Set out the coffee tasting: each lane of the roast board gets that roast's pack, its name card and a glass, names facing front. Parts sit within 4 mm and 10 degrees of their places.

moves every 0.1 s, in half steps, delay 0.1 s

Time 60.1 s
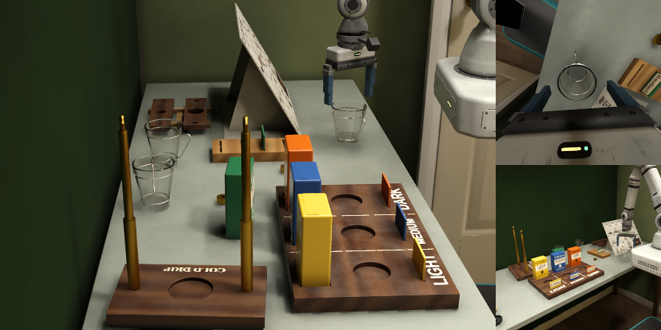C523 R562644688500600499414500448110e590496685

hold
hold
hold
R502518498
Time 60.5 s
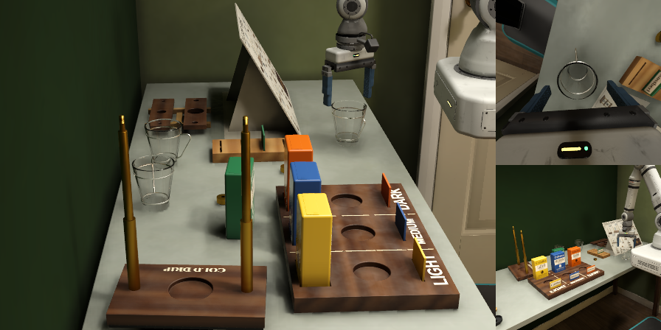C523 R562644689500600500414500448110e590497685

R504536498
R504540500
R502532500500500500494
R502518500
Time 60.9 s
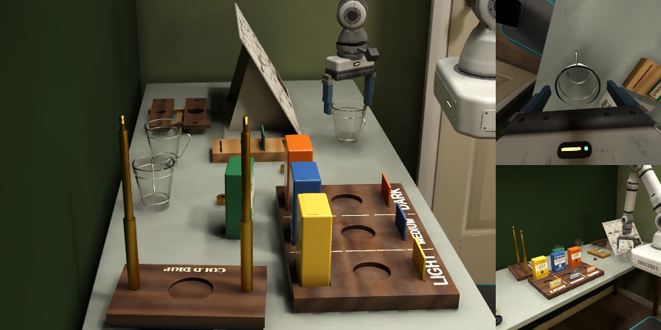C523 R562650689500600500414500448110e584501686

R500506500500500500494
hold
R500498500500500500494
hold
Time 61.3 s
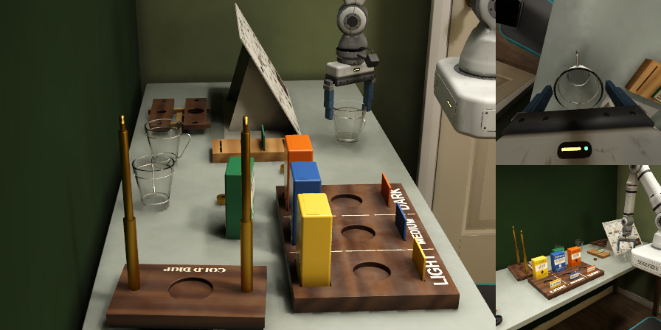C523 R563653689500600500414500448104e581503686

R500500500500500500494
hold
R500500500500500500494
hold
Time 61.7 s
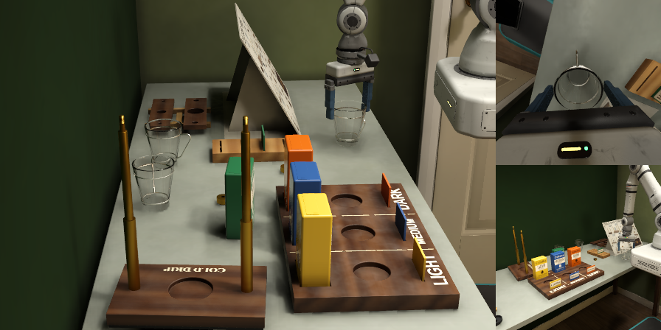C523 R563653689500600500414500448094e581503686

R500498500500500500494
hold
R500500500500500500494
hold
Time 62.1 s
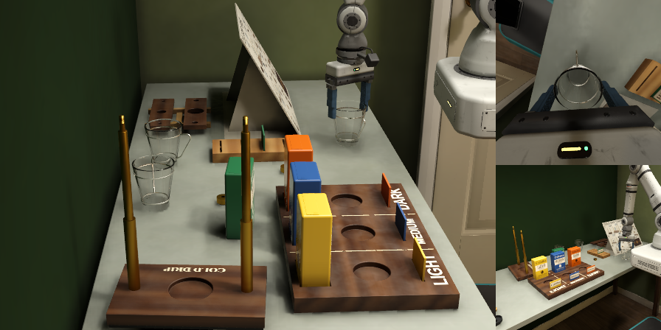C523 R562653689500600500414500448083e581502686

R500500500500500500494
hold
R500496500500500502494
R500478498
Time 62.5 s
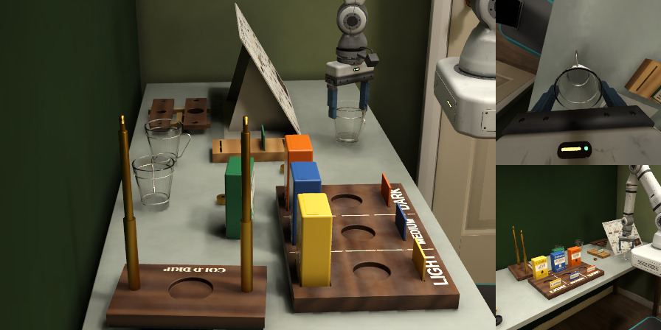C523 R562653689500600500414500448083e581502686

R500454490500494500500
R497436462500476500500
R492430432500456500500
R489442412500434500500
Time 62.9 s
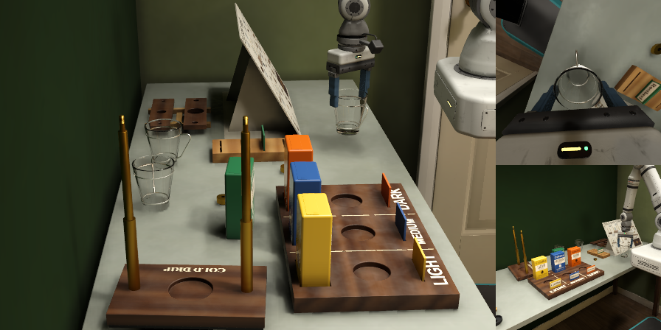C523 R562642683499600500421500438083e590496683

R487458402500418500500
R487470398500412498500
R487476396500412498500
R487480396498412500500
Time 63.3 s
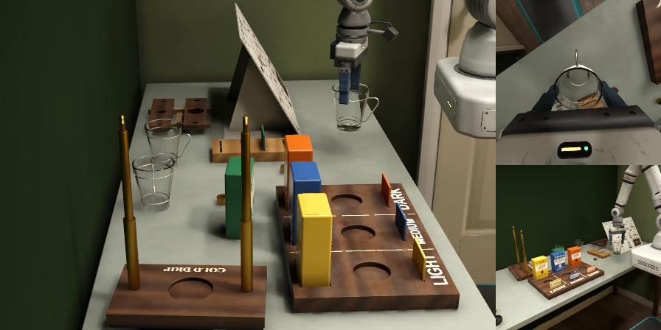C523 R559634662500600501470501404083e599491671

R487482396498412500500
R485484393498410500500
R486486391498410500500
R485490393500412500500
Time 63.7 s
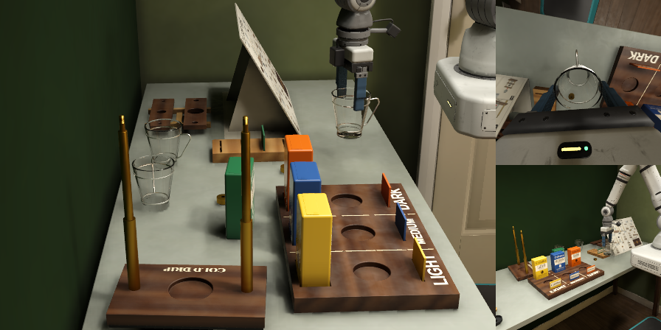C523 R556630640500600500536500407083e601492661

R485492393500412500500
R485496393498412500500
R485500393498412500500
R485506393500412500500
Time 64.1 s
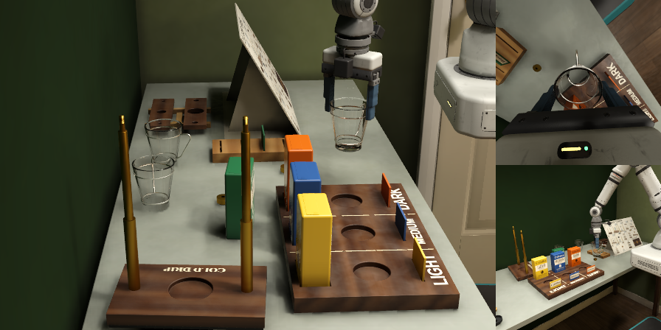C523 R553629617500600500586500449083e600495650

R487514396500416500500
R489530410498436500500
R490544430498460500500
R493546460500480500500
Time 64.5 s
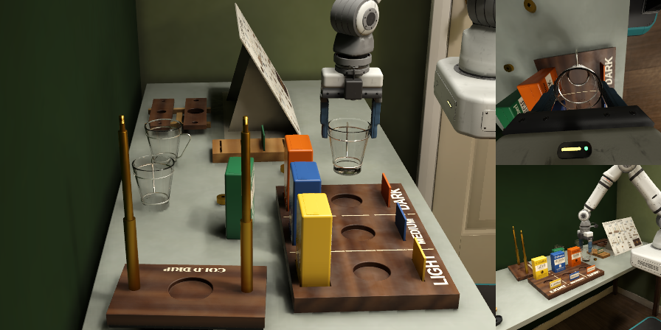C523 R550634596500600500600500501083e596503638

R499538484
R500520498498498502500
hold
hold
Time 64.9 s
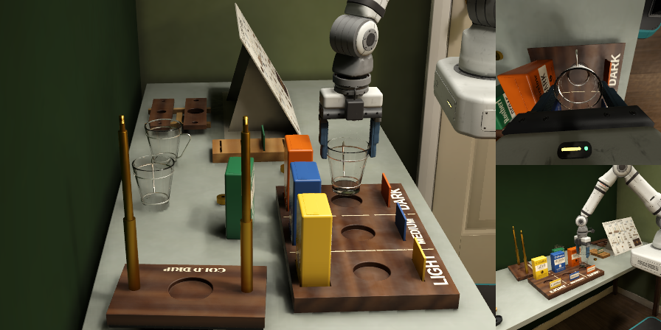C523 R550641592500600500600500507083e592508632

hold
hold
R502512498
R504526494
R502530494
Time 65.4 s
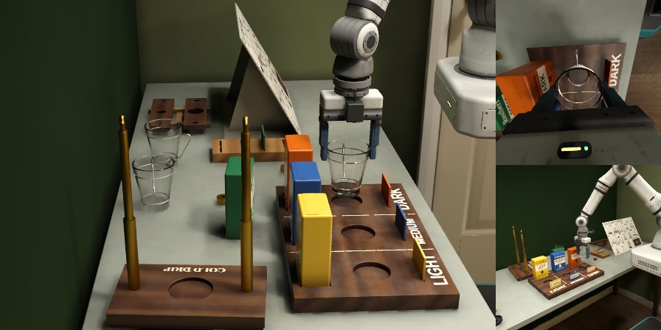C523 R550642592500600500600500507083e592509631

R500524498
R500518500
R500516500500500500520
hold
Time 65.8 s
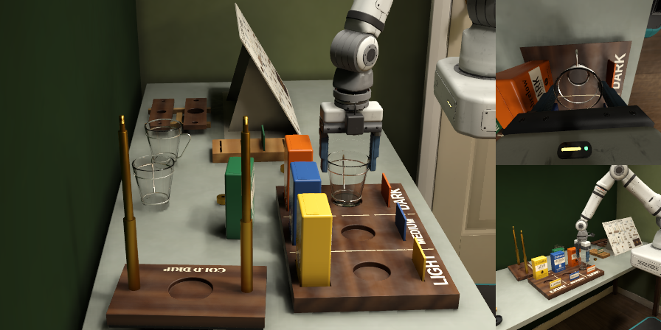C523 R550648591500600500600500507083e589512629

hold
hold
hold
hold
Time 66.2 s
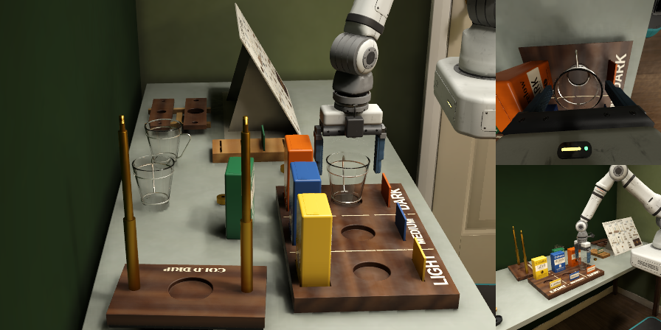C523 R550649591500600500600500507103e589513628

R500496500
R500478500
R500454500500502500500
R500422502500506500500
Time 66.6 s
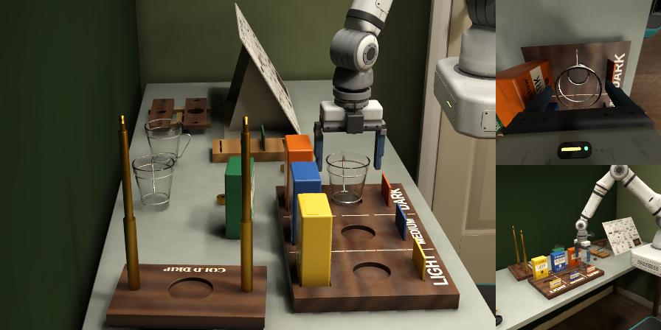C523 R550645591500600500600500507103e590512629

R494400508500514500507
R477400523500536500500
R459416541500556498500
R436444562500568498500
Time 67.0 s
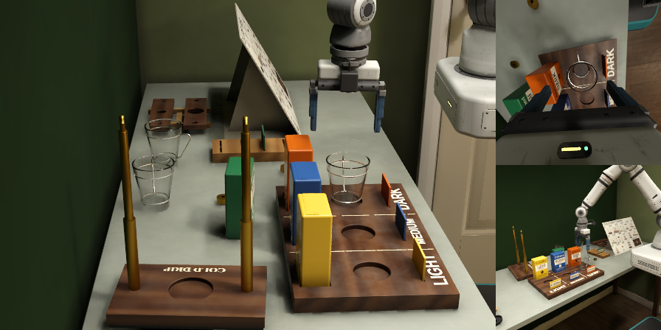C523 R547625595499600500599501487110e597502638

R419472577500574500500
R411496585500576500500
R409512585502576500500
R411524583502576500500
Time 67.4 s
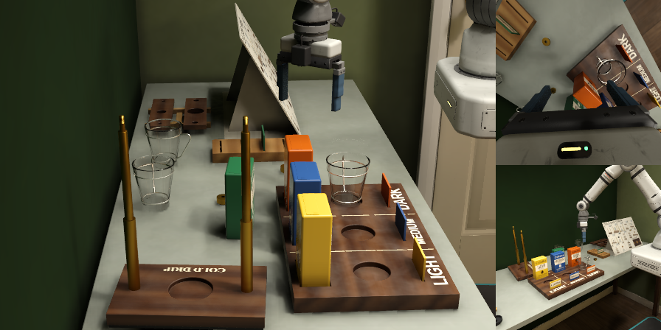C523 R529620612500600499577499436110e592501647

R415530581500572500500
R428534570500558500500
R444534554500542500500
R465532535502524502500
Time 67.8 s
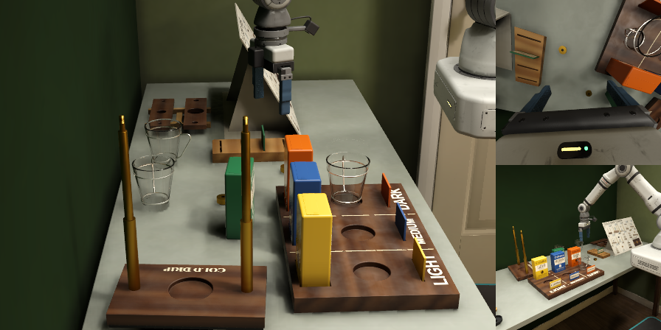C523 R512627628501600499538499408110e580507653

R481528519
R494516506500502502500
hold
R500500500500500500500
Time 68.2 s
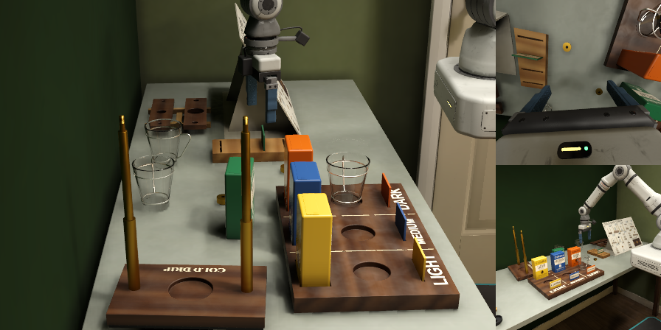C523 R508632631500600500531500405110e575511655

hold
R500500500
B506500494
B516500483
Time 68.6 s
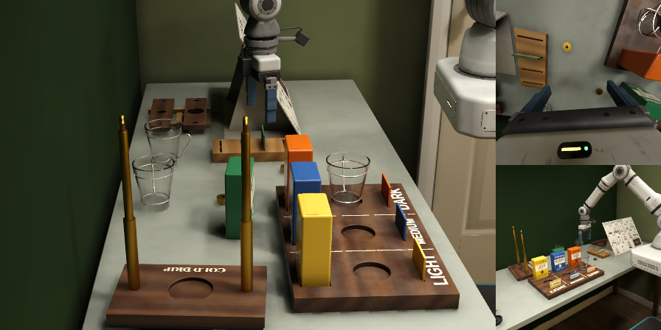C523 R508632631500600500531500405110e575511655

B526499469
R496502504 B533499458
B537498451
R500500502 B537497449
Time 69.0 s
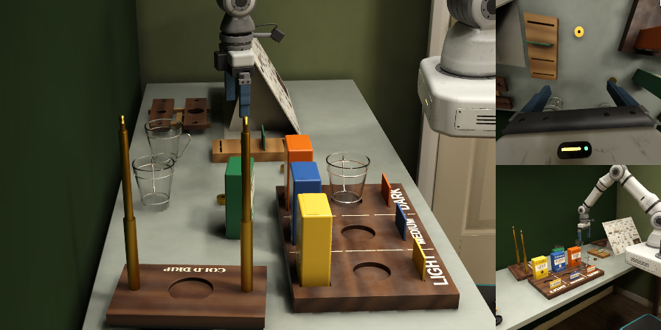C523 R493632642500600500525500403110e563511660

B532496454
B523496465
R504496498 B513494484
R505496495
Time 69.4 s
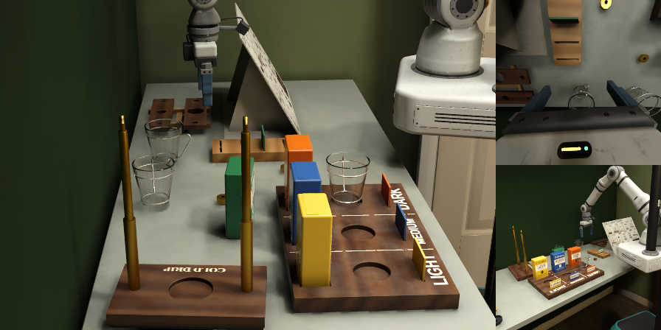C523 R477632661500600500513500401110e548511671

hold
hold
hold
hold
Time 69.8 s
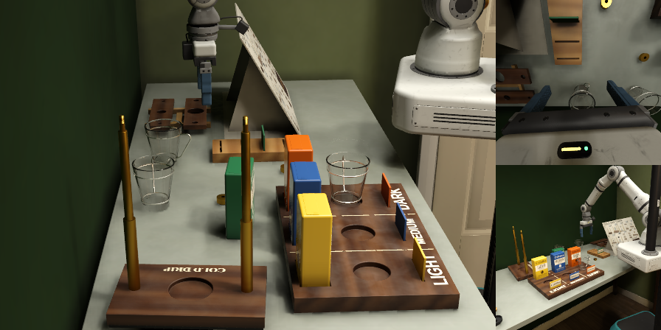C523 R477632661500600500513500401110e547511671

hold
hold
hold
R500496500 B500500500
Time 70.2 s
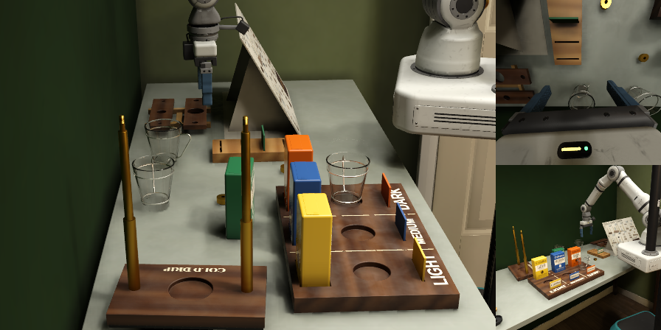C523 R478632660500600500513500401110e547511671

R498480500500508500500
R496462499500516500500
R484456498500530500500
R473462496500544500500
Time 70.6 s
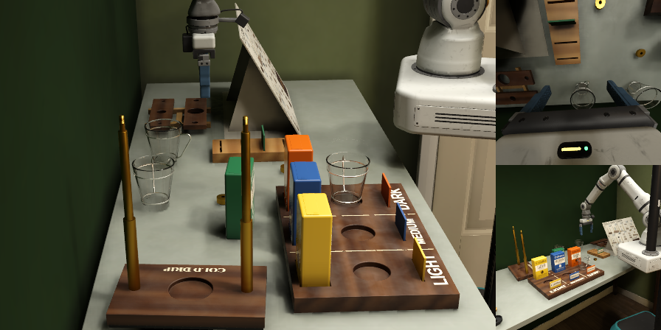C523 R477627660500600500505500400110e549510671

R456480492500556500500
R442502493500564500500
R434526492500570500500
R436540491500576500500
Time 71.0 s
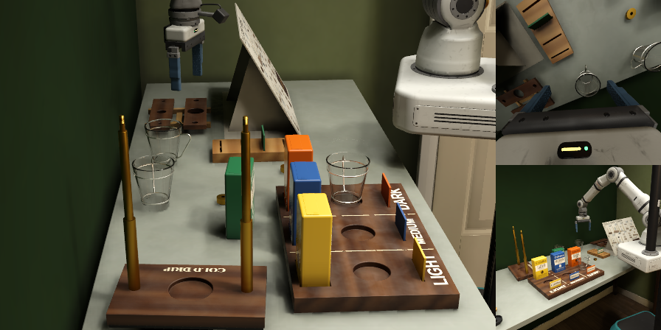C523 R466624659500600500461500408110e545513671

R444550492498576500500
R454558493498574500500
R471558496500564500500
R484554498500550502500
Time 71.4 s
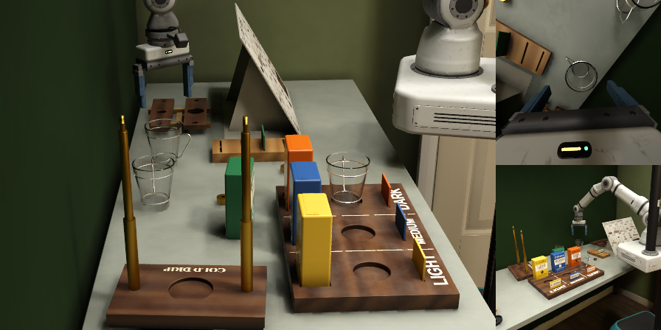C523 R455635657501600500418501443110e535527669

R492544499500530502500
R496532499500514502500
R500518498
R500504500500502500500
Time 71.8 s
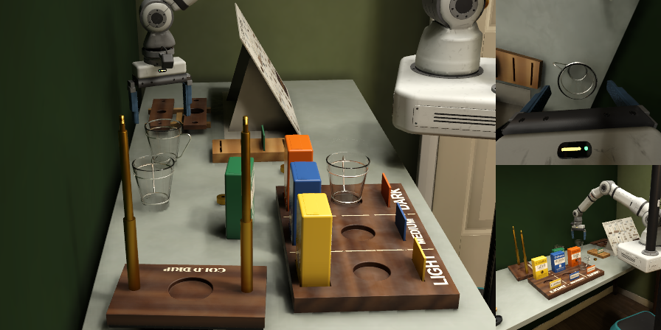C523 R453644657500600500408500460110e530534669

hold
hold
R502500500
hold
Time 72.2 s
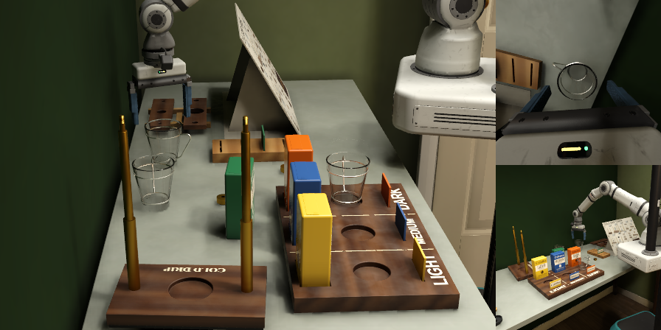C523 R453644657500600500408500461110e530534669

hold
hold
R502518500
R504538499
R504542499
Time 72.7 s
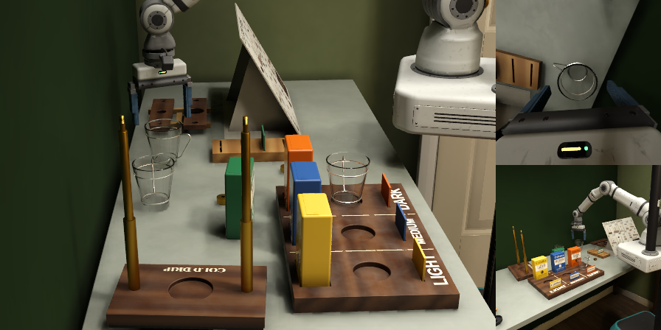C523 R454646657500600500408500460110e530535669

R502532500500500500494
R502516500
R502506500500500500494
R500500500500500500494
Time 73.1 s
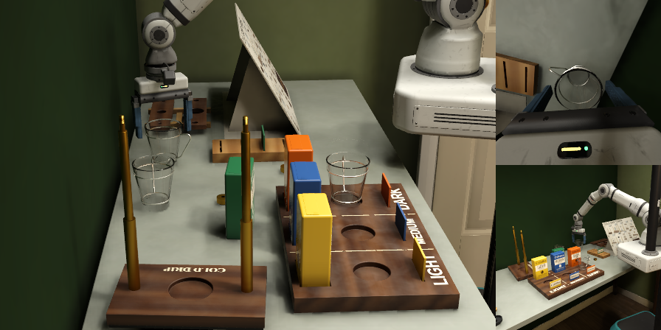C523 R454653657500600500408500460104e528538668

R500500500500500500494
R500500500500500500494
R502500500500500500494
R500498500500500500494
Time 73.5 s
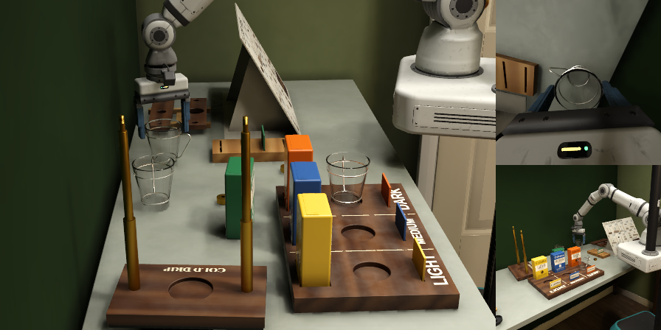C523 R454653657500600500408500460092e528538668

R500498500500500500494
R500500502500500500494
R502500502500500500494
hold
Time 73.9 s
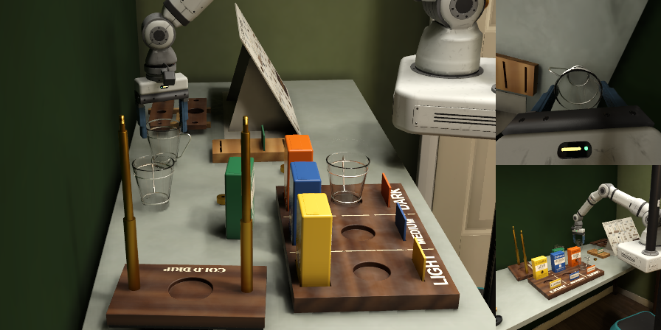C523 R454653657500600500408500460083e528538668

R500496500500500500494
R502478498
R504454489500498500500
R516432461500492502500
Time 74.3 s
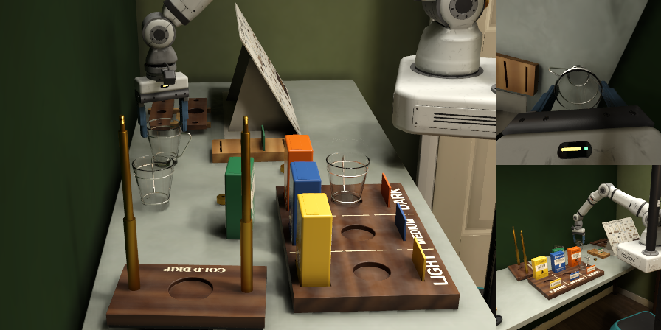C523 R454651657500600500408500460083e529537668

R528422431500484502500
R541424409500470500500
R550434401500458498500
R557444398500452498500
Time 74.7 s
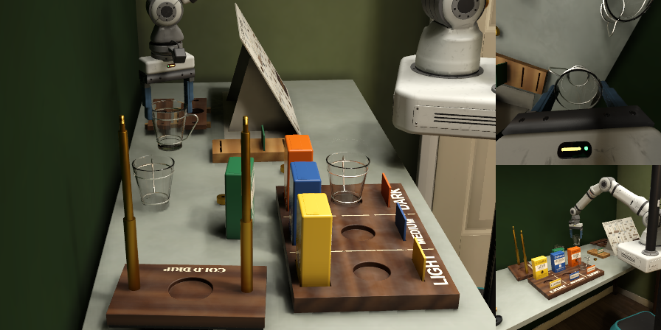C523 R460636644500600500414500449083e536527662

R563448395500450500500
R567450397500450500500
R570452400500450500500
R574456404498450500500
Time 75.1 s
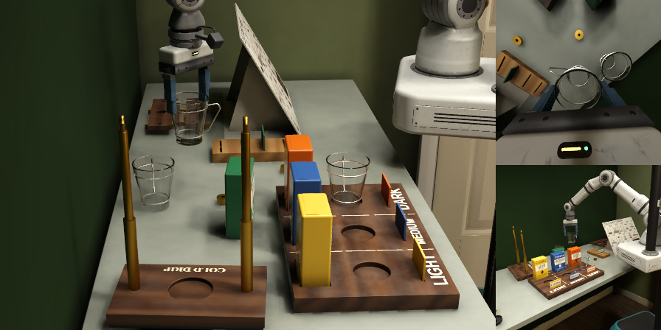C523 R473625621500600500439500421083e547517652

R581458405500450498500
R585458408500450498500
R588460410500448500500
R590462412500448500500
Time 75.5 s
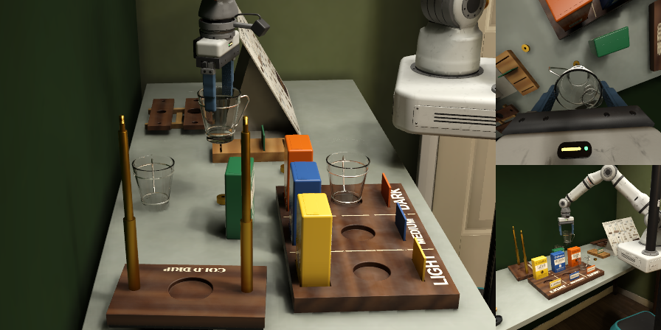C523 R490616600500600500473500404083e558510644

R594466415500450498500
R597470419500450498500
R600472422500450500500
R604476426498450500500
